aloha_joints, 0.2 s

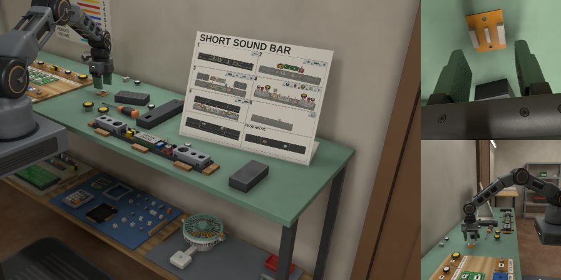R joints -22 58 68 0 55 -79, 593 219 49, -1 0 -100, 98 19 -1, 50. Torso joints 483. Base. Camera -519 -1153 695, 72 52 -46, 60 -80 4
[-0.390, 1.009, 1.185, -0.001, 0.957, -1.373, 0.53, 0.483, 0.000, 0.000, 0.000]

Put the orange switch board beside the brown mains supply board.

[-0.400, 1.043, 1.175, -0.001, 0.932, -1.372, 0.53, 0.483, 0.000, 0.000, 0.000]
